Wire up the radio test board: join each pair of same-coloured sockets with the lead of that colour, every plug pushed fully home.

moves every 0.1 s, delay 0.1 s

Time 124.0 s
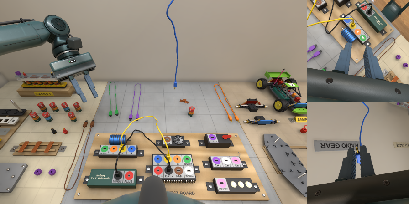C543 R533485353453565560421500439010e602495279 L453577335539576449421500439024e397528296 E500543

R482500508
R486500506
R490500504
R495500502
hold
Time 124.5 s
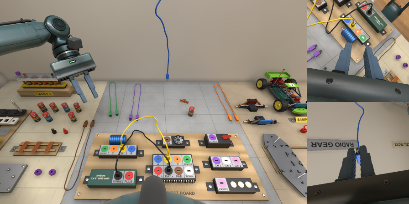C543 R523486357453565560421500439010e595493283 L453577335539576449421500439024e397528296 E500543

hold
hold
hold
hold
R500500499
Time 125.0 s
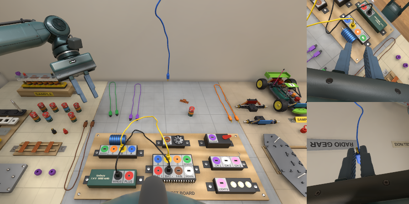C543 R523486357453564560421500439010e595493283 L453577335539576449421500439024e397529296 E500543

hold
hold
hold
R500521500
R500544500e520518499
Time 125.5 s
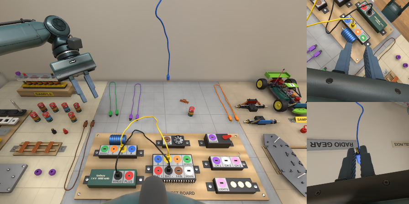C543 R523486357453564560421500439010e595493283 L453577335539576449421500439024e397529296 E500543

R501556501e522522498
R500557500e520522499
R498558499e517521500
R495558498e514520501
R492557497e509518503
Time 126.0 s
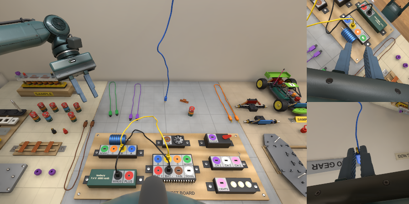C543 R523514357453564560421500439010e606504283 L453577335539576449421500439024e397528296 E500543

R489556496e505516505
R485555494e500514508
R481555492
R478553492
R477552492 L502500501
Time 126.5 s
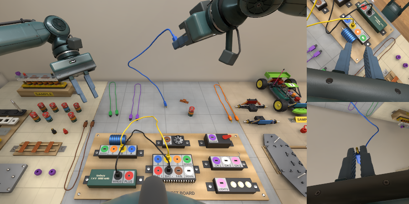C543 R515545354453565560421500439010e607513286 L453577335539576449421500439024e397528296 E500543

R478552491501500500500 L511497507
R477553491e485521519 L523493514
R477553491 L533490520
R478551491 L538488524
R479549492 L541489525
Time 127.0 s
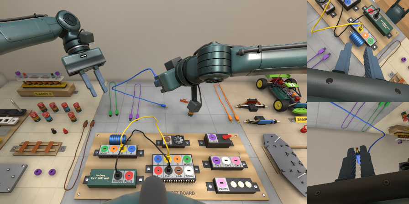C543 R504572349453564561421500439010e599525297 L459575339539576449421500439024e405528302 E500543

R481545493e480530514 L542493522
R484536494e484524510 L542502516
R488525495 L541513509
R494513498 L533524499e520510504
L522530491
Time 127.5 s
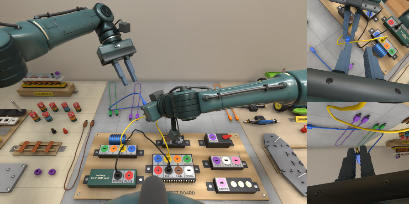C543 R493596345453564561421500439010e590540304 L485574351539576448420500439024e431531310 E500543

L513527488
L508520491
L504509496
L501503498
hold
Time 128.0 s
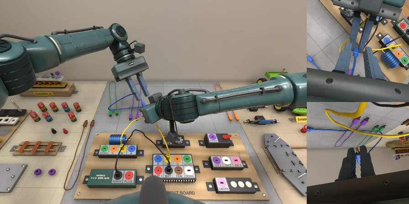C543 R493597345453564561421500439010e589541304 L492585346539576449421500439024e430535311 E500543

hold
L498510502
L497520503
L499521501
L501516499
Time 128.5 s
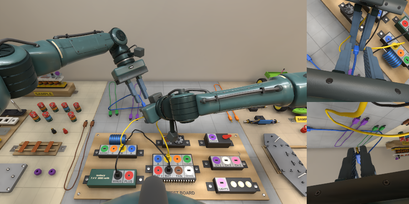C543 R493597345453564561421500439010e589541304 L492590347539576449421500439024e431538311 E500543

L501509498
L501504499
hold
L500500500500500501476
hold
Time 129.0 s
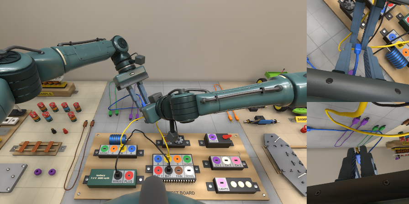C543 R493597345453564561421500439010e589541304 L492594346540576449421500439024e431540311 E500543

hold
hold
hold
hold
hold
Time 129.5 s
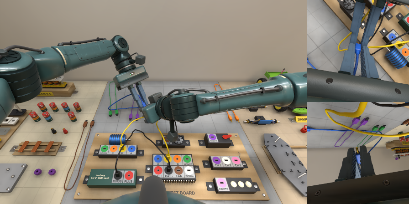C543 R492597345453564561421500439010e589541304 L492594346539577449421500439011e431540311 E500543

hold
hold
hold
R500500500500500500513
hold
hold
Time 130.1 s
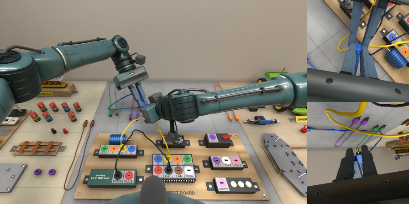C543 R493597345453564561421500439015e589541304 L492594346539577449421500439010e431540311 E500543

hold
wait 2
R508497496499497498500
R516495493497494494500
R517497500495491491500
R513500509494489488500 L499499501
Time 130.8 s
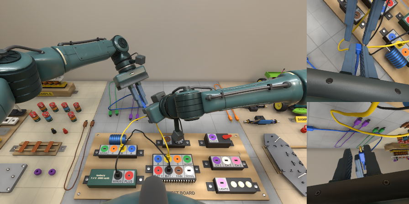C543 R496596344453567557424502435023e592537303 L492594346539577449421500439010e431540311 E500543

R511501515494488488500 L491496506502502501500
R510501517494487488496e496483500 L483493510505504501500e498490500
R510500517494487488500e485476502 L479495508509507502500
R510501517494487487500e481479504 L478498503512510504500
R508500518494487487500 L478500500513512505500
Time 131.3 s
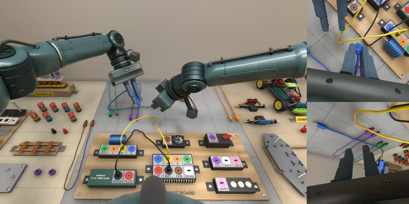C543 R502597351459582538442508419019e588523303 L486593349534581453417502444010e429536311 E500543

R509502516493487488500 L481500499512512505500
R510502516494487488500 L484501498512511505500
R510501517494486487500 L486501497513511504500
R509501517494486488500 L491501497513511504500
R510502518495487488500 L495502498512511504500
